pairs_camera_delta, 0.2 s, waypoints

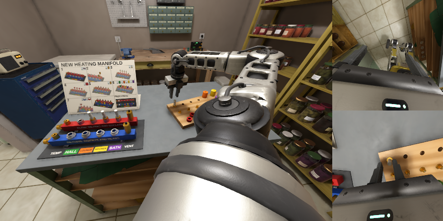R 46 -88 640, -7 68 73, 92 -25 31, 28. L -359 207 -84, 0 78 62, 47 -55 69, 110. Base. Head -62 38. Camera 429, 0 -78 -62

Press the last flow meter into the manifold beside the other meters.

R: position x=+3 y=+3 z=+5 rotation rx=-0.1 ry=-0.3 rz=-0.3 | L: position x=+0 y=+0 z=+0 | base forward=+0 left=+0 turn_left=+0.0
